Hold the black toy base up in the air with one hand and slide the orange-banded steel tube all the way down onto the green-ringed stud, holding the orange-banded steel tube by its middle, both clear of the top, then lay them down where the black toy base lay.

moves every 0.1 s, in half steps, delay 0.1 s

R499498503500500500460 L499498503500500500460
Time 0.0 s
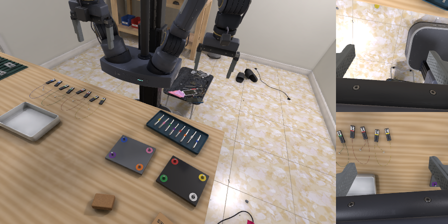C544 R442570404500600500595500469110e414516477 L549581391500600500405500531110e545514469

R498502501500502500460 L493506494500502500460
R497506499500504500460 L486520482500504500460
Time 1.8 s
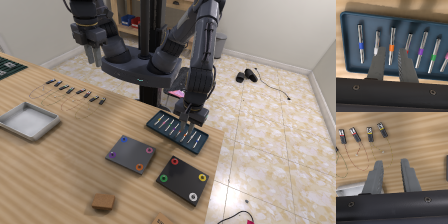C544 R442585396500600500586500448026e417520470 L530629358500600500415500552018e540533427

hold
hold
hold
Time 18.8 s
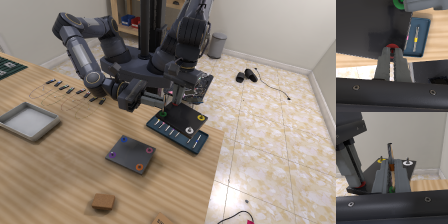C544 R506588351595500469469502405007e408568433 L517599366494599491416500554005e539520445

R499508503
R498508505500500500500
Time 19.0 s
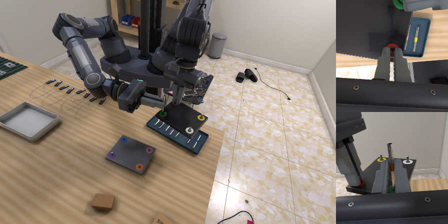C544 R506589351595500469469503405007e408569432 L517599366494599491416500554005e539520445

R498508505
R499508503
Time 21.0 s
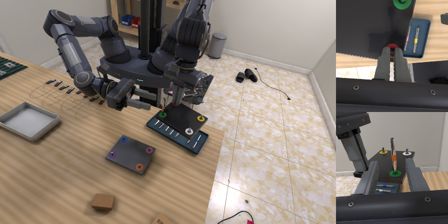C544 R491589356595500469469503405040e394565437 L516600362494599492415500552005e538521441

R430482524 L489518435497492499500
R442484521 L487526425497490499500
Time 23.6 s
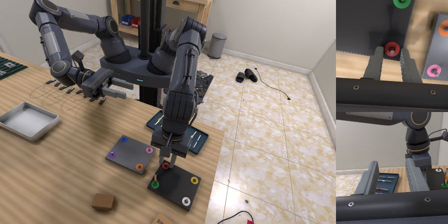C544 R478586360595500469469503405040e384561443 L511629325495599488407500536025e525552408

L500432515e506474515
L500426522500500500500
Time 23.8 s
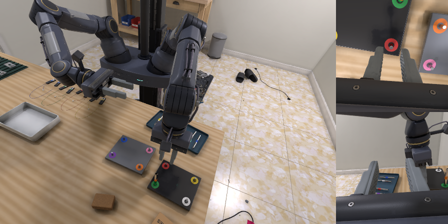C544 R478586360595500469469502405040e384561443 L511623325496599488407501536025e526549410

L501422530
L500428532
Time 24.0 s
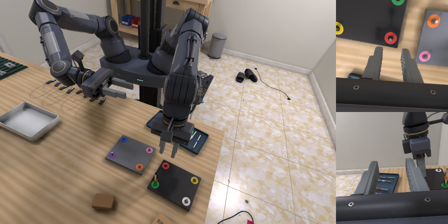C544 R478585360595500469469502405040e384561443 L511615328496599488407501536042e527544413

L499438530
L499450524
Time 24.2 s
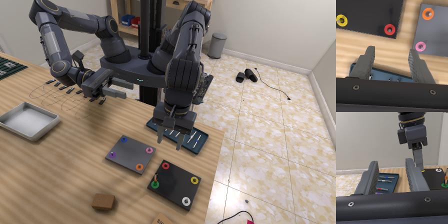C544 R478586361595500469469502405040e384561443 L511606332496599488407501536050e528540416

L500472515
hold
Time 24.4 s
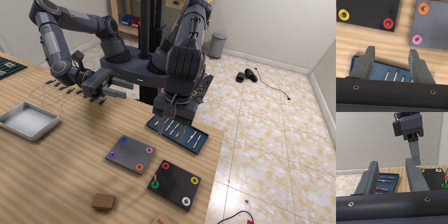C544 R478585361595500469469502405040e384561443 L511603333496599488407501536050e528538418

hold
hold
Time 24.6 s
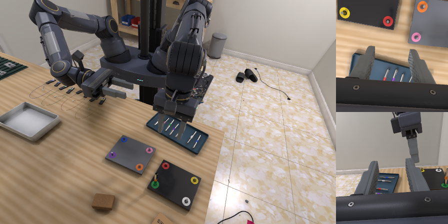C544 R478586360595500469469503405040e384561443 L511603333496599488407500536050e528538418

hold
hold
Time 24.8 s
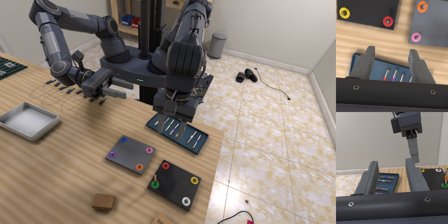C544 R478586360595500469469503405040e384561443 L511603333496599488407500536050e528538418

hold
hold
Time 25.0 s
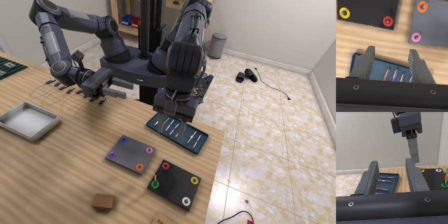C544 R478586360595500469469503405040e384561443 L511603333496599488407500536050e528538418

hold
hold
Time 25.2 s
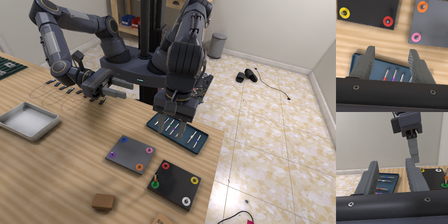C544 R478586360595500469469503405040e384561443 L511603333496599488407500536050e528538418

done
